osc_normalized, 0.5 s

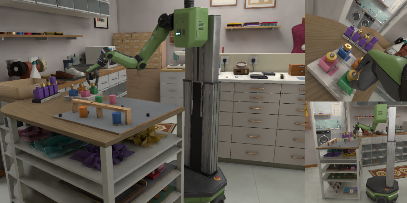R 541 -410 979, 1 0 -100, 60 -80 0, 13, tips 16 27 125, 15 65 125, 7 45 69, -10 42 62. Base. Camera 1475 1055 1260, -69 -68 -24, -70 72 -2

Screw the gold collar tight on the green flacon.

[0.000, 0.000, 0.000, 0.000, 0.000, 0.000, 0.74, -0.112, 0.019, -0.004, 0.099, -0.015, 0.000, 0.000, 0.000, 0.000, 0.000, 0.000, 0.000, 0.000, 0.000, 0.000]
